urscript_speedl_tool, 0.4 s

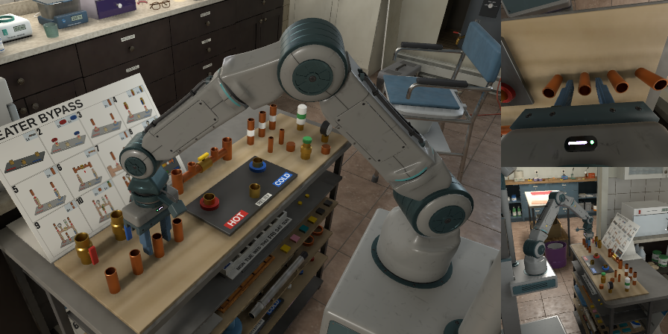R -188 648 635, 0 100 0, -60 0 -80, 42. Base. Camera 696, 1 58 82, 100 -2 0

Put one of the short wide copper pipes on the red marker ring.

speedl(in_tool([0.000, 0.000, -0.001, 0.00, 0.00, 0.00]), a=5)
rq_move(250)
set_base([0.000, 0.000, 0.000])
